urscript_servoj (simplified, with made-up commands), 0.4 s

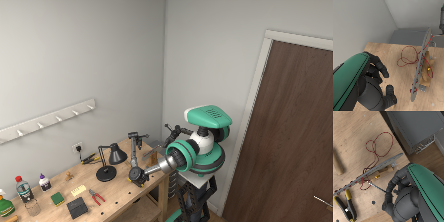R joints 15 31 -35 124 40 -85 118, 376 -16 188, -3 83 -55, 50 -46 -73, 0, tips 17 39 106, 19 51 107, 7 45 63, -10 43 56, -22 41 51. L joints 42 44 -41 101 70 -75 -6, 479 141 227, -15 -3 -99, -69 72 8, 7, tips 17 -31 107, 18 -63 108, 7 -43 74, -10 -40 66, -21 -39 59. Torso joints 456. Base. Camera -566 968 1406, 58 -62 -52, -72 -70 3
right: servoj([0.2659, 0.5485, -0.6158, 2.1577, 0.7015, -1.4809, 2.0519])
right: rq_move(255)
right: set_thumb([0.017, 0.039, 0.106])
right: set_index([0.019, 0.051, 0.107])
right: set_middle([0.007, 0.045, 0.063])
right: set_ring([-0.010, 0.043, 0.056])
right: set_little([-0.022, 0.041, 0.051])
left: servoj([0.7410, 0.7620, -0.7091, 1.7570, 1.2215, -1.3011, -0.0991])
left: rq_move(238)
left: set_thumb([0.017, -0.031, 0.107])
left: set_index([0.018, -0.063, 0.108])
left: set_middle([0.007, -0.043, 0.074])
left: set_ring([-0.010, -0.040, 0.066])
left: set_little([-0.021, -0.039, 0.059])
set_torso([0.456])
set_base([0.000, 0.000, 0.0000])

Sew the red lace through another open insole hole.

right: servoj([0.2830, 0.6586, -0.6300, 2.2371, 0.6793, -1.4111, 1.8372])
right: set_thumb([0.019, 0.053, 0.097])
right: set_index([0.022, 0.037, 0.097])
right: set_little([-0.021, 0.041, 0.051])
left: servoj([0.7007, 0.8664, -0.6635, 1.9457, 1.1453, -1.3849, 0.2860])
left: set_thumb([0.018, -0.031, 0.106])
